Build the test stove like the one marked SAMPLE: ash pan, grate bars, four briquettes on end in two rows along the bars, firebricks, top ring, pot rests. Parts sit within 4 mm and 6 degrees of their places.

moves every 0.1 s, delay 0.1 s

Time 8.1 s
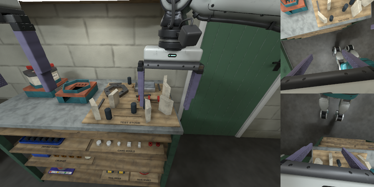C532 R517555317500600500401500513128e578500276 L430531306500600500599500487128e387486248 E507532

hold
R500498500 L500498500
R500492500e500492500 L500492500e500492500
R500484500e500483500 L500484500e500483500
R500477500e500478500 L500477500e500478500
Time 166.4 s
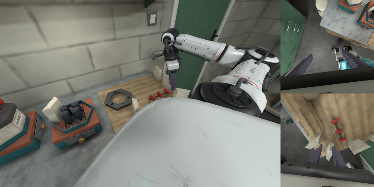C541 R549597373522597498509500600043e591540328 L400527193500600500547500588128e439482132 E438541

R535503510501511501500e509478485
R523502507501508501500e504487492
R512501503
R504501501500501500500
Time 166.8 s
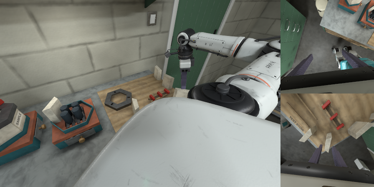C541 R564598378520598495527500596043e596531321 L400527193500600500547500588128e439482132 E438541

hold
hold
hold
hold
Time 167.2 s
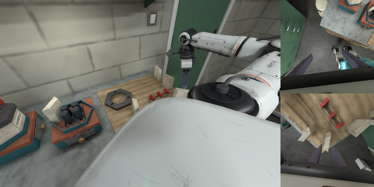C541 R565598378519598494528500596043e596531320 L400527193500600500547500588128e439482133 E438541

hold
R501506499
R502513498
R502519498
R501523499500500499500
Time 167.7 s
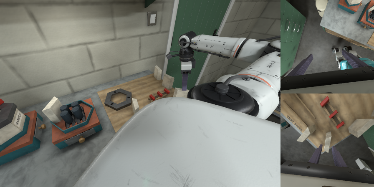C541 R566602377520598494528500596043e596531320 L400527193500600500547500588128e439482133 E438541

R500522499
R500518500
R500512500
R500506500
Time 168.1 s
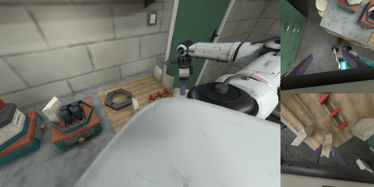C541 R566611377520598494528500596043e596531321 L400527193500600500547500588128e439482132 E438541

hold
hold
R500500500500500500472
hold
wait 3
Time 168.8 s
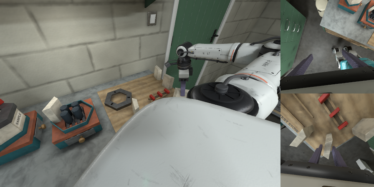C541 R566612377520598494528500596037e596531321 L400527193500600500547500588128e439482132 E438541

hold
hold
hold
R500495500
R499489500e501502499
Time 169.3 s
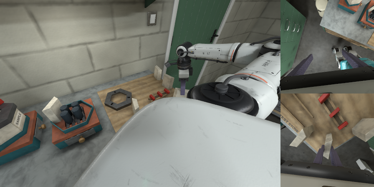C541 R566612377520598494528500596025e596531321 L400527193500600500547500588128e439482132 E438541

R496481500500498500500e501503499
R490475499500495500500
R480476497500491500500
R471480496500486500500
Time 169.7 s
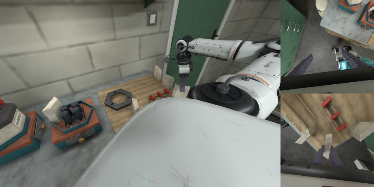C541 R561603377521598496521500598025e595531322 L400527193500600500547500588128e439482132 E438541

R466482495500483500500
R463483494500481500500
R462483494500481500500
R462483494500481500500
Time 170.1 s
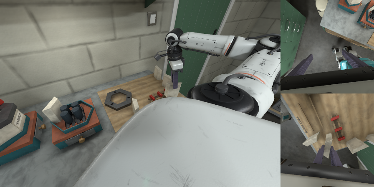C541 R548596375521598501496499600025e592531326 L400527193500600500547500588128e439482132 E438541

R462484493499481500500e485498517
R463484492499481500500
R463484492500482500500
R463484492500482501500
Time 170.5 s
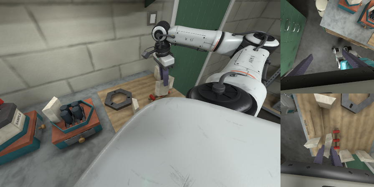C541 R531589371521598507468500595025e586531333 L400527193500600500547500588128e439482132 E438541

R463484491500481501500
R463484491500481500500
R463487490500481500500
R463490490500481500500
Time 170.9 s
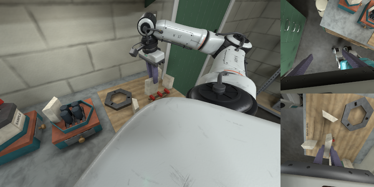C541 R515582368517598512442500582025e576534342 L400527193500600500547500588128e439482132 E438541

R464493489500481500500
R464495488500481500500
R464496488500481500500e471505513
R464496488500482500500e471500511 Le499499499
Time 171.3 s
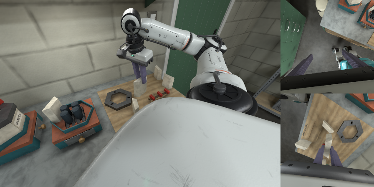C541 R499580363513598517421500561025e563537350 L400527193500600500547500588128e439482132 E438541

R464496487500482500500e471499509
R464495486500481501500e470499507
R465496485500481500500
R465495485500481500500
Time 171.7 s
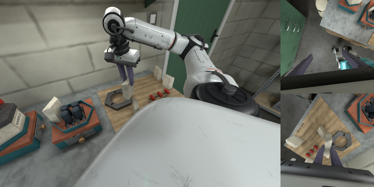C541 R481578356507598521405500533025e546537355 L400527193500600500547500588128e439482132 E438541

R465495485500481500500
R465495484500481501500e472493502
R465496484500481501500e476487501
R465496483500481500500e476484500
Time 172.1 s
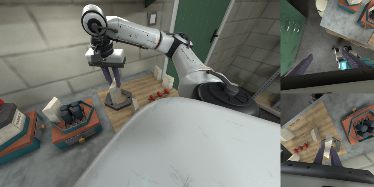C541 R467577350502598522400500507025e535537356 L400528193500600500547500588128e439482132 E438541

R466496482500481500500e475483498
R466495482500481500500e475486497
R466495482500481500500e473490496
R467495481500481500500e471495495
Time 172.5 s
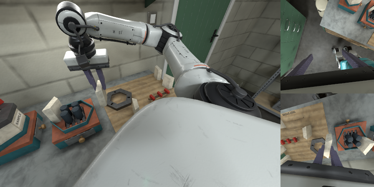C541 R452576343496598521402501478025e524529356 L400527193500600500547500588128e439482132 E438541

R467495480500482501500e472496494
R467496480500482501500
R467496479500481501500
R467497478500481500500
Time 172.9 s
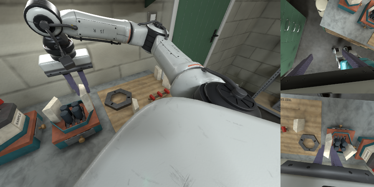C541 R437574334490598519413501451025e511527353 L400527193500600500547500588128e439482132 E438541

R467498478500481500500
R468499478500481500500
R469499477500481501500
R469499477500482501500
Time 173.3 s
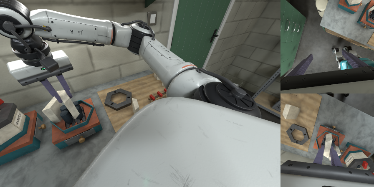C541 R423574325486598515431501428025e498526348 L400527193500600500547500588128e439482132 E438541

R472502479500484500500
R477507482500486500500
R486516489500491501500
R493523495500496501500
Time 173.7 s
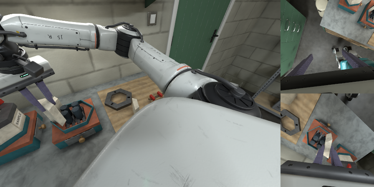C541 R411578316482598511450501414025e488528343 L400527193500600500547500588128e439482133 E438541

R497524500
R496521502500499500500
R492513504
R488506507
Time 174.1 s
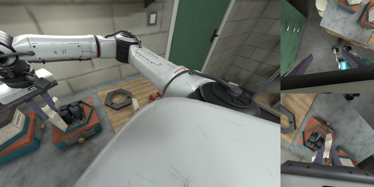C541 R409587316482598511451501413025e487532343 L400527193500600500547500588128e439482132 E438541

R489501506
R493499504
R497498502
hold
